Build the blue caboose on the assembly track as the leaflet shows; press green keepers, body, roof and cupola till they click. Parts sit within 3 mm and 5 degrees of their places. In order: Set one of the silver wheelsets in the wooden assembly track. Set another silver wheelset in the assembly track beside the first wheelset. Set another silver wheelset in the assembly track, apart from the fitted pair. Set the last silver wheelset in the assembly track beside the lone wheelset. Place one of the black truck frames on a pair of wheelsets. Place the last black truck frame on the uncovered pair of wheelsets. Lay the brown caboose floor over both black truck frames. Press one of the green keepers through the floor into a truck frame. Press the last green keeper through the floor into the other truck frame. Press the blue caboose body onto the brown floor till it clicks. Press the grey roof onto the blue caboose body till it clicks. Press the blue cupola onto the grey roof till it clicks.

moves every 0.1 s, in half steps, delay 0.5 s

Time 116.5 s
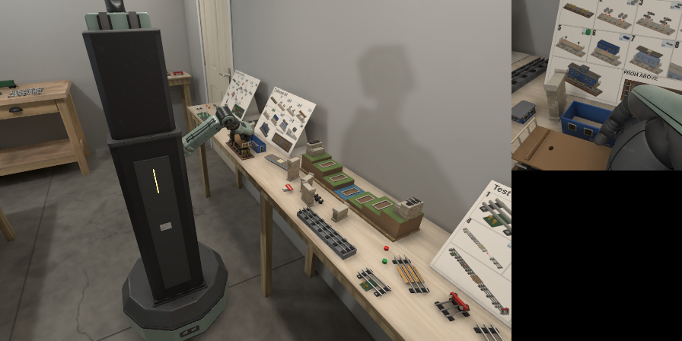C530 R473652611477586545589500545032t519520649i519588650m508555576r487552567e387645554

R500512500
R500510500t503521496
hold
hold
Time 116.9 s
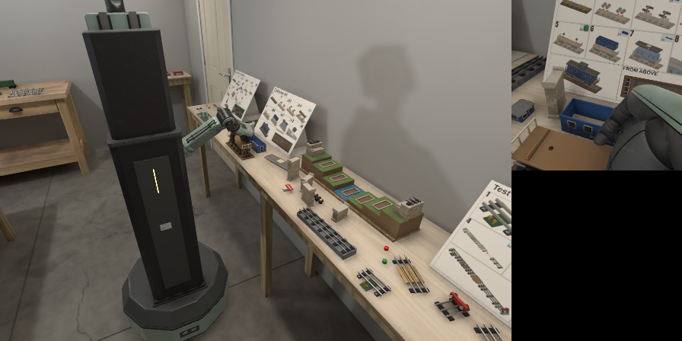C530 R473655611475585546590502544032t519520649i519588650m508555576r487552567e386646554

hold
Rt501515498i502486498
Rt500505500i500495500
Rt500499500i500501500
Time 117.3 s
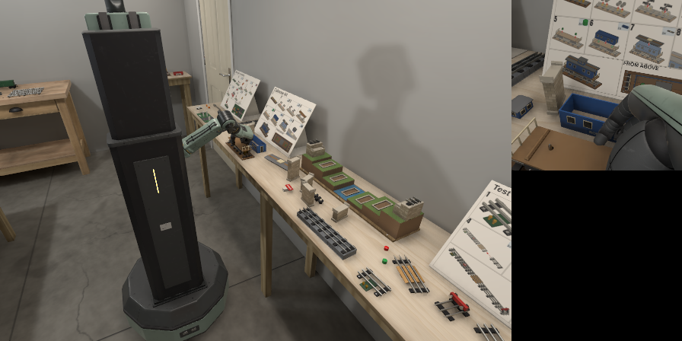C530 R473657611475585546590502544032t520520649i519588650m508555576r487552567e385646554

hold
Ri500501500
R499502501t500499500
Rt500497500i500503500
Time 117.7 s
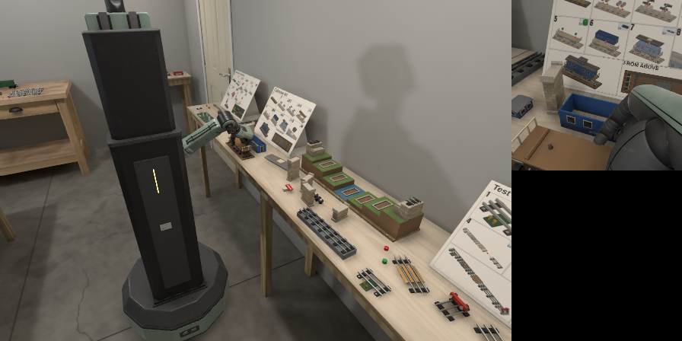C530 R473657611475585546590502544032t520520649i520589650m508555576r487552567e385646554

Rt500495500i500506500m500499504r500498504
Rt499497500i500506500m500498508r500498506
Rm500498509r500499506
Rt499501500i500501500m500499509r500499507
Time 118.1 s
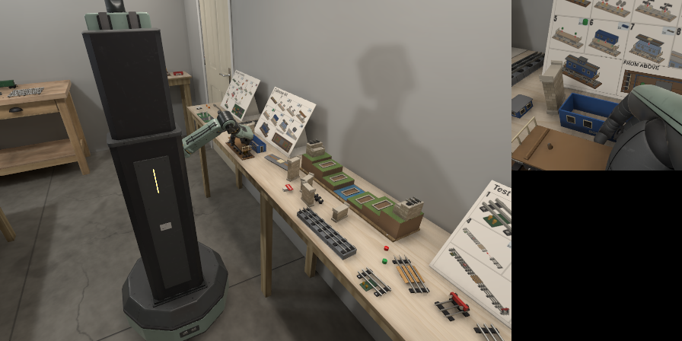C530 R473658611475585546590502544035t520518649i519591650m508555576r487552567e385646554

Rt500501500r500499506
Rm500500504r500498505
Rr500499503
R500498500
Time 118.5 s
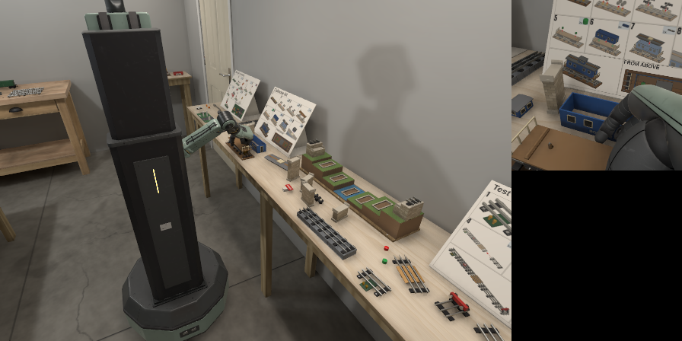C530 R473658611475585546590502544041t520514649i519597650m508553581r487550571e385646554

R500490500
R500480497
R503472491
R507468487
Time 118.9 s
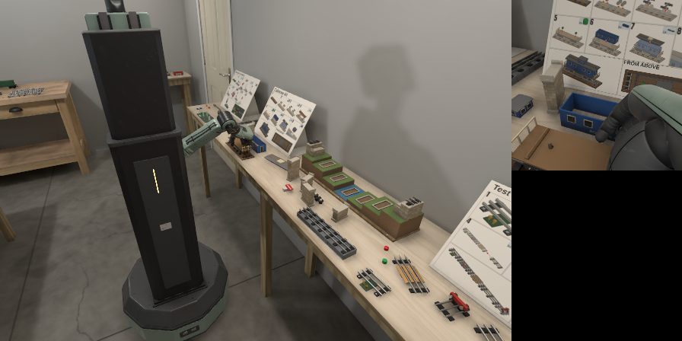C530 R473658611475585546590502544040t520515649i519597650m508552589r487549578e385646554

R509472481
R510480477
hold
R503498497
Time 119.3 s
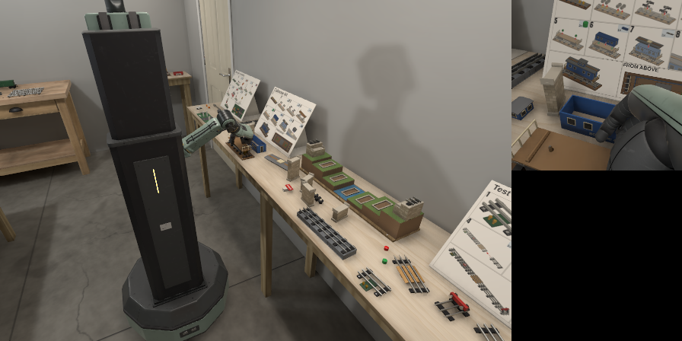C530 R473655611475585546590502544040t520515649i519597650m508552589r487548579e387645554

hold
hold
hold
Rt500497501i500504501
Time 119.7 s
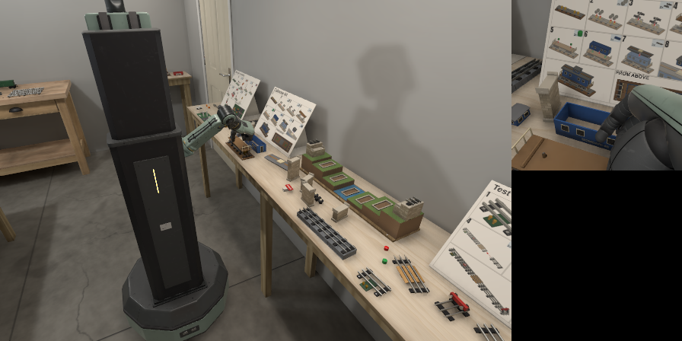C530 R475649607475585546590502544040t520515649i519597650m508552589r487548579e390645554

Rt500489501i500513501
Rt500479500i500519500
Rt500476498i500522498
Ri501516497
Rt500491498
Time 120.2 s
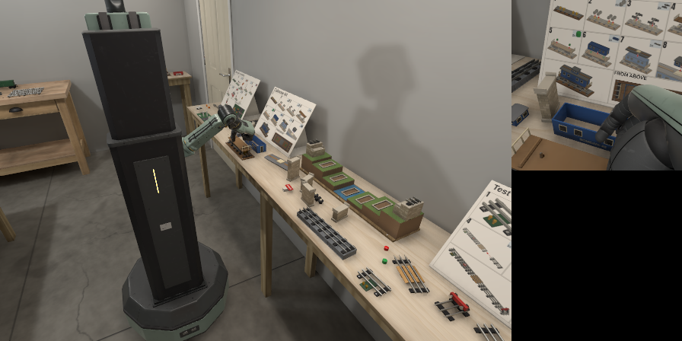C530 R475649607475585546590502544041t520515649i519598650m508552589r487548579e390645554

hold
hold
hold
hold
